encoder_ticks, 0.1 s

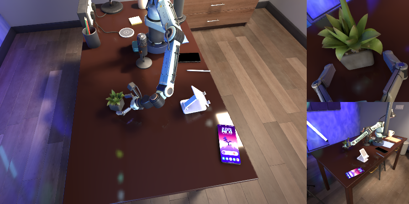R joints -53 92 -41 48 28 68 -89, 468 136 29, 28 -80 -53, -94 -33 0, 83. Camera 703 505 677, -43 -33 -84, -59 81 -2
1442,3092,1585,2592,2363,2817,1035,83

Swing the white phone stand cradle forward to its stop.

1392,3009,1612,2643,2379,2834,1049,83
